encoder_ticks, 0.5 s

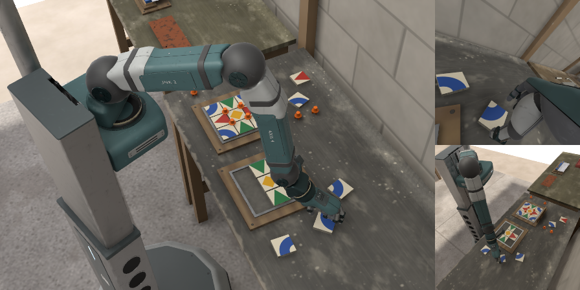R joints 56 69 102 -28 13, 382 -440 50, 13 6 -99, 39 -92 -1, 44, tips 15 6 124, 15 87 126, 6 44 74. Torso joints 846. Base. Camera -341 -928 1340, 40 53 -75, 74 -67 -7
2687,2829,3204,1734,2199,44,15,6,124,15,87,126,6,44,74,846,0,0,2048

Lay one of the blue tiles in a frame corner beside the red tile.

2686,2855,3185,1723,2202,44,15,6,124,15,87,126,6,44,74,846,0,0,2048
